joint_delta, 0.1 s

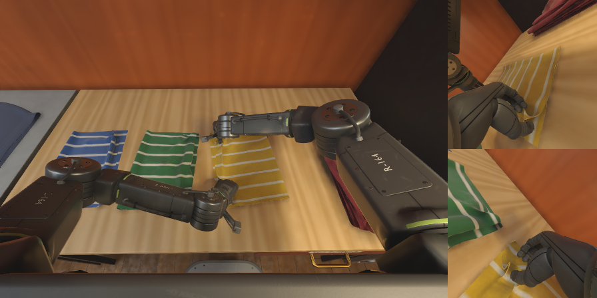R joints 78 8 -115 69 43 -43 78, 605 21 803, 3 0 -100, 97 25 2, 25, tips 12 21 105, 18 58 106, 3 58 106, -11 59 102, -23 60 92. L joints 55 27 -105 123 5 -76 82, 352 -19 804, 8 -1 -100, -88 48 -7, 26, tips 12 -20 104, 17 -58 105, 3 -58 105, -11 -59 102, -23 -60 92. Torso joints 739. Base. Head 0 54. Camera 127 0 1399, 58 0 -82, 0 -100 0

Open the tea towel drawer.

R497480504458525512471501t500500500i500500500m500500500r500500500l500500500 L490514492527482484505501t500500500i500500500r500500500l500500500 B500500500 E500500
